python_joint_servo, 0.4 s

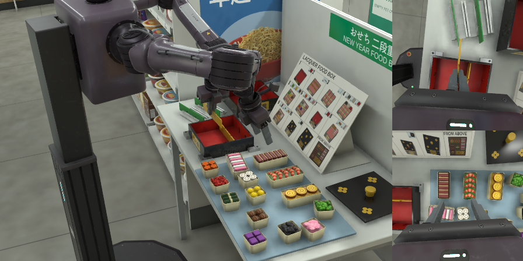R joints 103 71 -122 125 -60 -23 -37, 429 -286 174, 32 -3 -95, -8 -100 0, 63. L joints 95 1 -124 87 -73 3 78, 438 60 110, 4 30 -95, 99 -13 0, 2. Torso joints 783. Base. Camera -360 -1399 980, 39 78 -50, 88 -48 -6
right.servo_j([1.799, 1.241, -2.129, 2.184, -1.051, -0.406, -0.643])
right.gripper.move(0.063)
left.servo_j([1.658, 0.010, -2.172, 1.527, -1.272, 0.050, 1.370])
left.gripper.move(0.002)
torso.move(0.783)
base.move(0.000, 0.000, 0.000)

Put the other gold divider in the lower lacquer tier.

right.servo_j([1.798, 1.235, -2.128, 2.183, -1.052, -0.406, -0.638])
left.servo_j([1.605, -0.130, -2.183, 1.474, -1.260, 0.045, 1.427])
left.gripper.move(0.000)
